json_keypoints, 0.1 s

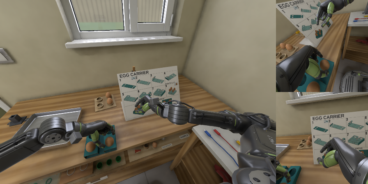R 439 -114 143, 31 65 -69, 95 -25 19, 9, tips 15 29 124, 15 64 125, 6 43 74, -10 41 66, -21 39 60. L 359 53 62, -26 -31 -91, -70 71 -5, 34, tips 15 -13 124, 15 -81 126, 6 -44 72, -10 -41 62, -22 -40 56. Base. Camera 105 -24 518, 76 -22 -61, -28 -96 0
{"right": {"points": [402.1, -191.7, 226.6, 425.4, -110.1, 140.5, 453.3, -117.5, 146.0], "thumb": [14.8, 29.4, 124.1], "index": [15.2, 64.1, 125.5], "middle": [6.4, 43.4, 74.5], "ring": [-9.7, 40.6, 66.1], "little": [-21.1, 38.9, 59.8]}, "left": {"points": [389.3, 90.9, 172.3, 339.5, 72.7, 61.2, 377.7, 34.1, 63.7], "thumb": [15.2, -12.9, 124.4], "index": [15.4, -80.8, 125.7], "middle": [6.4, -43.7, 72.4], "ring": [-9.5, -40.7, 62.3], "little": [-22.1, -39.8, 56.5]}, "base": [0.0, 0.0, 0.000]}

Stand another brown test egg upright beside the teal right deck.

{"right": {"points": [401.8, -191.8, 226.7, 425.0, -110.1, 140.6, 453.1, -117.6, 146.1], "thumb": [14.1, 28.7, 124.6], "index": [15.0, 63.6, 124.8], "middle": [6.3, 43.5, 74.8], "ring": [-9.8, 40.6, 66.5], "little": [-20.9, 38.9, 60.0]}, "left": {"points": [401.4, 91.0, 197.2, 350.6, 72.3, 86.6, 390.8, 33.8, 88.7], "thumb": [15.2, -11.9, 124.4], "index": [15.6, -81.7, 125.7], "middle": [6.4, -43.7, 74.5], "ring": [-9.5, -40.7, 63.1], "little": [-21.7, -39.8, 58.5]}}
